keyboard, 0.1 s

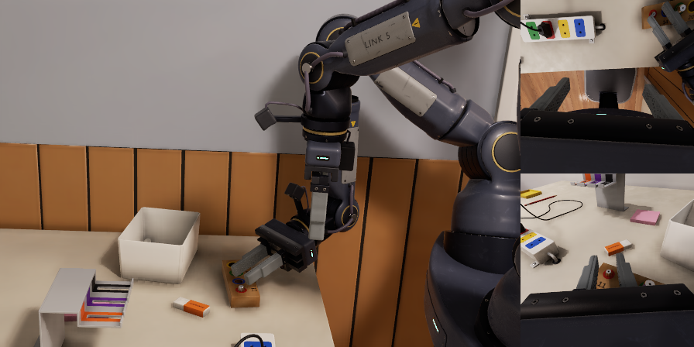R 3 549 1069, -74 31 -60, -64 -1 77, 26. L 106 388 950, 0 100 0, 10 0 100, 110. Camera 604, 2 33 95, 100 -5 0

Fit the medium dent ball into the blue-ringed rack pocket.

-
